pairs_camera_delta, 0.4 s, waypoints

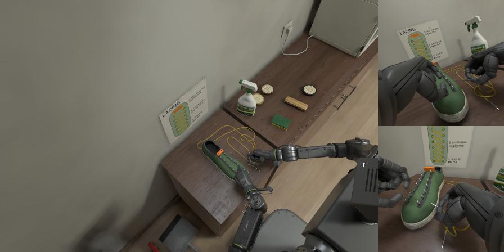R 317 192 1284, -51 71 49, -65 -69 32, 0, tips 14 32 90, 16 44 92, 6 36 57, -8 34 51, -18 33 47. L 268 224 1229, 13 -17 98, 63 77 5, 4, tips 14 -27 91, 15 -52 92, 6 -37 62, -9 -33 55, -19 -34 49. Base. Camera 1295, -10 -50 -86

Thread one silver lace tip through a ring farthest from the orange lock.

R: position x=-17 y=+19 z=-4 rotation rx=+0.1 ry=+0.0 rz=+0.0 thumb thumb_x=+0 thumb_y=+3 thumb_z=-1 index index_x=+0 index_y=-3 index_z=-2 middle middle_x=+0 middle_y=+0 middle_z=+0 ring ring_x=+0 ring_y=+0 ring_z=+0 little little_x=+0 little_y=+0 little_z=+0 | L: position x=+0 y=+0 z=+0 rotation rx=+0.0 ry=+0.0 rz=+0.0 grip=-1 thumb thumb_x=+0 thumb_y=+0 thumb_z=+0 index index_x=+0 index_y=+0 index_z=+0 middle middle_x=+0 middle_y=+1 middle_z=+0 ring ring_x=+0 ring_y=+0 ring_z=+0 little little_x=+0 little_y=+0 little_z=+0 | base forward=+0 left=+0 turn_left=+0.0
